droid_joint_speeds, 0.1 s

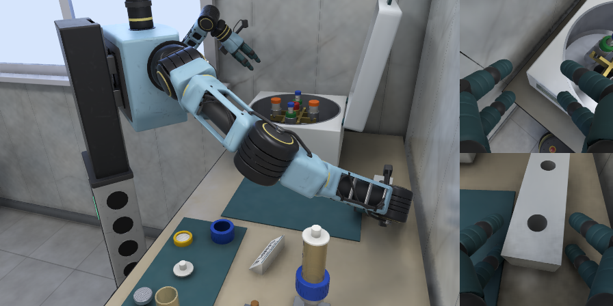R joints 16 71 -41 66 148 -50 -10, 498 -440 30, 56 60 -57, 73 -68 -1, 62, tips 18 -39 131, 19 39 131, -19 39 131, -19 -40 131. L joints 37 43 -21 136 44 -104 131, 481 198 290, 66 -9 -74, -14 -99 0, 45, tips 19 31 131, 19 -31 132, -19 -31 131, -19 31 131. Torso joints 693. Base. Camera -183 -983 602, 38 81 -45, 89 -45 -5

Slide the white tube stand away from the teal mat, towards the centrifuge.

[0.01, -0.01, 0.00, -0.02, -0.01, -0.01, 0.00, 0.71, 0.000, 0.000, 0.000, 0.000, 0.000, 0.000, 0.000, 0.000, 0.000, 0.000, 0.000, 0.000, 0.01, -0.01, -0.01, -0.01, 0.00, 0.00, 0.00, 0.60, 0.000, 0.000, 0.000, 0.000, 0.000, 0.000, 0.000, 0.000, 0.000, 0.000, 0.000, 0.000, 0.000, 0.000, 0.000, 0.00]
